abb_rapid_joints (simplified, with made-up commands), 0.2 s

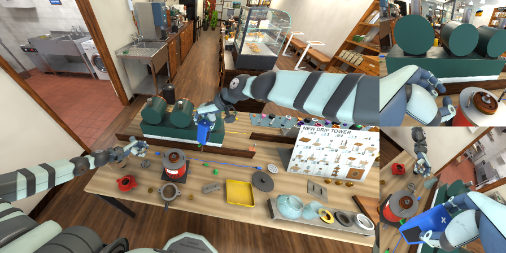R joints 142 11 41 91 6 -38 -54, 500 24 1210, -1 -1 -100, 29 96 -2, 35, tips 20 12 104, 19 61 105, 5 58 104, -8 32 49. L joints 136 84 7 110 -9 -15 -38, 466 291 1014, 12 -84 -53, -99 -13 -2, 3, tips 14 -28 91, 15 -51 92, 5 -37 62, -9 -34 55. Torso joints 829. Base. Head 10 45. Camera 135 17 1565, 69 12 -71, 17 -98 0
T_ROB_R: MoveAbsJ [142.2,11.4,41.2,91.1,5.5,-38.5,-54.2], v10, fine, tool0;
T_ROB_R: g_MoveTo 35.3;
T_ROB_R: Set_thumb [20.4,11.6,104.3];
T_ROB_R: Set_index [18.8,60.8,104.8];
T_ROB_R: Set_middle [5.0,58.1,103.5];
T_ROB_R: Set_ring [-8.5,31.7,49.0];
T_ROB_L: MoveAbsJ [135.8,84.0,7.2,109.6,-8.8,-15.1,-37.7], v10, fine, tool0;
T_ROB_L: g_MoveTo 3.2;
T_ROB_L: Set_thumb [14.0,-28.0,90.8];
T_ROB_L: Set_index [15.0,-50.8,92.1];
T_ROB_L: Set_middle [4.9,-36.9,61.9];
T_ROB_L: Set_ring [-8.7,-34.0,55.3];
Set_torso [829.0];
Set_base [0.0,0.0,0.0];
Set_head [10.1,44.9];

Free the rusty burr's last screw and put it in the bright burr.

T_ROB_R: MoveAbsJ [146.3,19.8,38.0,98.7,9.1,-36.3,-56.7], v300, fine, tool0;
T_ROB_R: g_MoveTo 20.0;
T_ROB_R: Set_thumb [19.0,42.7,95.4];
T_ROB_R: Set_index [17.8,43.8,100.1];
T_ROB_R: Set_middle [5.1,45.5,98.8];
T_ROB_R: Set_ring [-8.5,31.2,48.7];
T_ROB_L: MoveAbsJ [132.7,78.9,8.8,108.7,-11.6,-16.6,-42.0], v150, fine, tool0;
T_ROB_L: g_MoveTo 3.6;
T_ROB_L: Set_thumb [14.1,-28.1,90.8];
T_ROB_L: Set_index [14.9,-50.9,92.1];
T_ROB_L: Set_middle [4.9,-36.7,61.9];
T_ROB_L: Set_ring [-8.7,-33.9,54.6];
Set_base [-0.1,0.2,0.0];
